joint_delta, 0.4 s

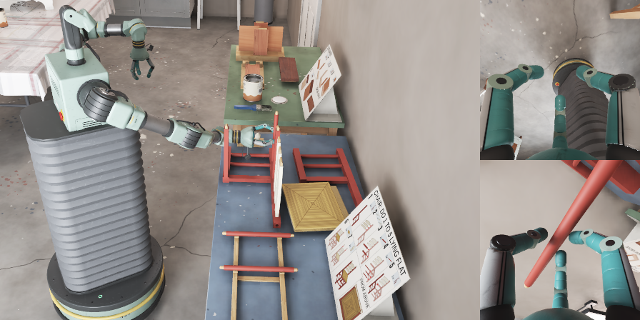R joints 59 8 -90 42 -5 -83 52, 772 -230 146, 87 -50 1, 50 87 1, 33, tips 0 -28 146, 18 13 144, -19 13 145. L joints 90 77 -86 110 -127 116 -35, 402 441 253, -1 0 -100, 87 -50 0, 53, tips 0 34 147, 30 -17 146, -30 -17 146. Torso joints 364. Base. Camera -274 -1742 1244, 42 72 -56, 87 -49 2

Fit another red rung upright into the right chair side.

R492513511544505467496509t500499500i507502502m494502502 L500500500500500500500501t500500500i500500500m500500500 B500500500
